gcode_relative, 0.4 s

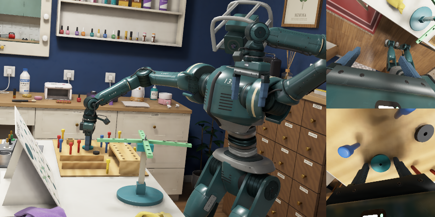R 422 -556 21, 1 0 -100, 50 86 1, 70. L 297 349 418, 0 0 -100, 0 -100 0, 110. Base. Camera 1265 1336 603, -54 -82 -17, -84 54 10

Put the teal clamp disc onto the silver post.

T1 G91 G1 X0.0 Y0.0 Z0.0 A0.0 B0.0 C0.0 S31.8
